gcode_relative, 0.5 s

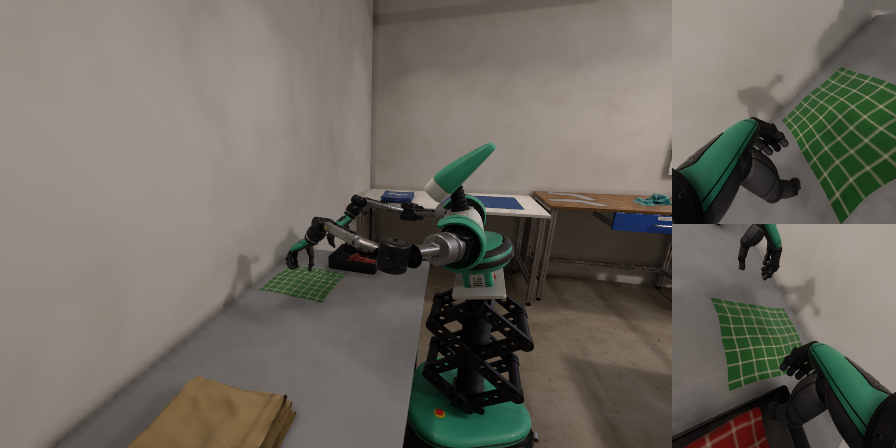R 600 8 140, -1 1 -100, 72 70 0, 50, tips 15 14 124, 21 79 125, 4 79 126, -13 80 121, -28 82 109. L 638 307 139, 0 1 -100, -100 9 0, 50, tips 15 -14 124, 21 -79 126, 4 -80 125, -13 -80 122, -28 -82 109. Base. Camera 23 1377 681, 38 -88 -29, -92 -40 -1

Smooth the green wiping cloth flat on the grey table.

T1 G91 G1 X39.5 Y13.8 Z-16.3 A0.0 B0.0 C-15.7 S50.1
T2 G91 G1 X27.3 Y-4.5 Z-19.5 A0.0 B0.0 C2.0 S50.2
